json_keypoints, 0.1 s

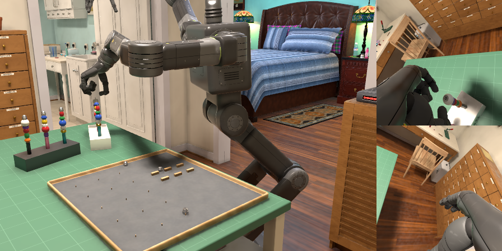R 418 -371 478, 0 0 -100, 100 0 0, 96, tips 15 -12 123, 21 106 124, 4 106 125, -13 107 122, -28 104 102. L 479 -7 158, 0 1 -100, -91 42 0, 16, tips 18 -25 107, 17 -69 108, 7 -43 74, -10 -40 65, -22 -40 59. Base. Camera 479 1350 423, -24 -93 -28, -97 26 -1
{"right": {"points": [417.5, -371.8, 597.9, 359.8, -371.4, 477.8, 475.8, -371.4, 478.0], "thumb": [14.9, -12.0, 123.1], "index": [21.1, 105.6, 124.2], "middle": [3.9, 106.3, 125.3], "ring": [-12.5, 106.7, 121.6], "little": [-28.2, 104.4, 102.2]}, "left": {"points": [478.7, -7.9, 278.4, 462.6, 0.4, 158.4, 495.5, -14.8, 158.4], "thumb": [17.5, -24.9, 106.8], "index": [17.1, -68.9, 107.6], "middle": [6.5, -43.3, 73.8], "ring": [-9.8, -40.5, 65.1], "little": [-21.8, -39.6, 59.1]}, "base": [0.0, 0.0, 0.000]}

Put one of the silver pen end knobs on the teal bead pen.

{"right": {"points": [417.3, -371.3, 598.0, 359.7, -371.2, 477.8, 475.7, -371.1, 478.2]}, "left": {"points": [472.3, 24.9, 308.4, 455.5, 32.2, 188.4, 489.4, 19.3, 188.4], "thumb": [17.4, -24.1, 106.7], "index": [16.8, -68.5, 107.7], "middle": [6.6, -43.1, 73.3], "ring": [-9.8, -40.2, 65.4], "little": [-20.8, -38.6, 60.1]}, "base": [-0.2, 0.2, 0.000]}
